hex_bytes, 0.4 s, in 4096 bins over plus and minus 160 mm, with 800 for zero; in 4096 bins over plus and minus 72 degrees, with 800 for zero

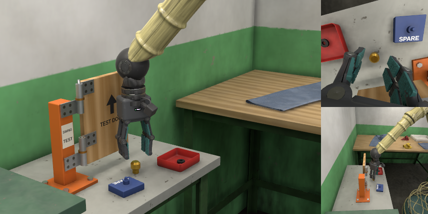R -73 484 1251, 0 100 0, -91 0 -40, 52. Camera 555, 0 28 96, 100 1 0

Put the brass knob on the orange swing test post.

7F17F9A00800800800A3C
